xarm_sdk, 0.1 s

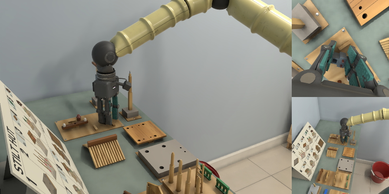R 811 -158 30, -1 0 -100, 13 99 0, 32. Camera 436 655 519, 25 -87 -42, -96 -29 2
arm.set_servo_cartesian([810.8, -158.2, 29.9, -179.8, -0.5, 172.4])
arm.set_gripper_position(242)

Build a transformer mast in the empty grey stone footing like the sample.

arm.set_servo_cartesian([810.9, -158.0, 31.0, -179.7, -0.4, 172.4])
arm.set_gripper_position(0)
